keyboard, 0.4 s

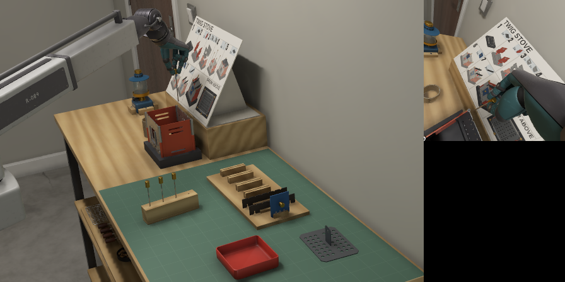R -188 697 2253, 0 100 0, 63 0 78, 3, tips 15 38 122, 24 56 121, 6 56 122, -8 29 65, -17 31 57. Base. Camera 964, -4 39 92, 100 9 0

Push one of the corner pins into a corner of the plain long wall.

> a7 f8 w6 x2
